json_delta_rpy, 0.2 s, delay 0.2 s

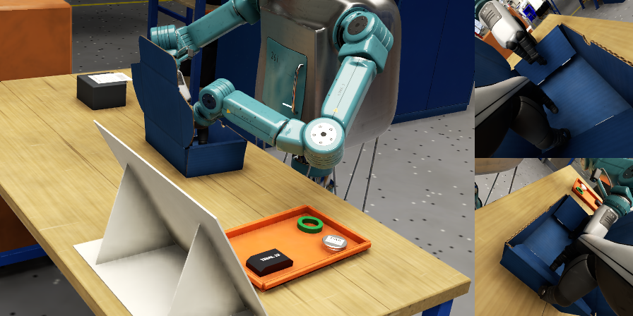R 401 -108 58, 1 -17 -99, -1 99 -17, 19, tips 15 22 124, 16 68 124, 6 44 68. L 422 40 17, 0 2 -100, -18 98 2, 20, tips 16 -21 124, 16 -68 124, 6 -43 72. Base. Camera 1207 1557 765, -48 -78 -40, -87 48 9

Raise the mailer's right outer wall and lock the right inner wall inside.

{"right": {"position": {"x": -0.2, "y": -0.4, "z": -0.6}, "rotation": {"roll": -1.4, "pitch": -0.1, "yaw": -0.1}, "grip": 0.24, "thumb": {"thumb_x": -0.3, "thumb_y": -1.6, "thumb_z": 0.6}, "index": {"index_x": 0.6, "index_y": 1.1, "index_z": 0.2}, "middle": {"middle_x": 0.0, "middle_y": -0.2, "middle_z": 1.5}}, "left": {"grip": 0.24}}
